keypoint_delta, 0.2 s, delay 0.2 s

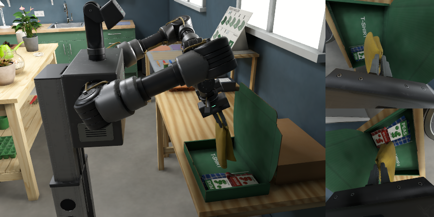R 224 557 1087, 43 90 12, -90 42 4, 7. L 229 558 1227, 41 90 -16, 91 -42 -4, 7. Base. Camera 1658, -1 41 91, 100 2 0

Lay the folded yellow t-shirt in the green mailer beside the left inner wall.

R512501518501499506510496503 L503502517505498507514496505 B500500500
